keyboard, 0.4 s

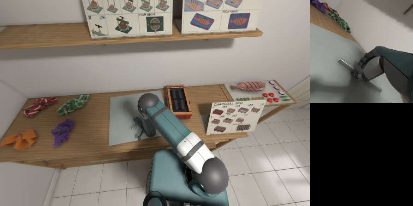R -160 919 431, -26 91 33, -57 -42 71, 23, tips 16 28 125, 21 66 125, 4 65 126. Base. Head 7 55. Camera 953, 0 82 57, 100 0 0

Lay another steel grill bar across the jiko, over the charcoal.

> d11 r25 w6 k8 l9 x1 thumb -1 0 0
